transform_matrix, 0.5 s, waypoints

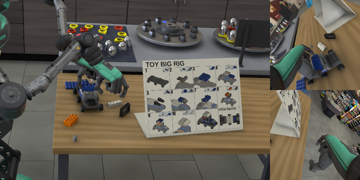R 502 -222 204, 0 0 -100, 94 -35 0, 39, tips 15 10 115, 15 84 116, 6 43 75, -10 41 66, -21 39 59. L 438 74 88, 1 -2 -100, -98 -21 0, 39, tips 14 -10 124, 14 -82 125, 7 -45 63, -10 -42 56, -22 -42 51. Base. Camera 350 -1650 969, 15 88 -46, 99 -12 8
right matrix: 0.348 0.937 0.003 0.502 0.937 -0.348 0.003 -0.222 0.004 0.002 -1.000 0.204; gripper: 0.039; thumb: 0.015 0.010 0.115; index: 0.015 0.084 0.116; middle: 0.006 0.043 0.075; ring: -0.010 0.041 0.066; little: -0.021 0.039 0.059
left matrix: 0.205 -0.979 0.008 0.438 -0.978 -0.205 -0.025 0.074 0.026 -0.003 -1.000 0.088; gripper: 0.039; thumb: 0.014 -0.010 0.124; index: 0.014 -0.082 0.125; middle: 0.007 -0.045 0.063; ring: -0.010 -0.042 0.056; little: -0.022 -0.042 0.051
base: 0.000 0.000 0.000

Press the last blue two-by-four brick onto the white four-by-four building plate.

right matrix: 0.348 0.937 0.004 0.502 0.937 -0.349 0.003 -0.222 0.005 0.002 -1.000 0.204; index: 0.015 0.084 0.117; ring: -0.010 0.041 0.065; little: -0.021 0.039 0.058
left matrix: 0.205 -0.979 0.015 0.437 -0.979 -0.205 -0.019 0.071 0.022 -0.011 -1.000 0.085; gripper: 0.024; thumb: 0.015 -0.034 0.120; index: 0.017 -0.058 0.121
